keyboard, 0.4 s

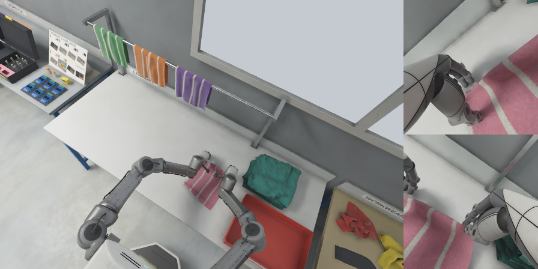R 324 1384 566, -2 99 13, 52 -10 85, 0, tips 19 52 131, 27 62 136, 5 60 134, -11 55 131. L 178 1441 676, 4 100 6, -51 7 -86, 61, tips 12 -12 134, 25 -89 135, 7 -90 135, -12 -90 132. Base. Camera 1461, 9 84 53, 99 -11 0

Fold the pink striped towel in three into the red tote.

L> f5
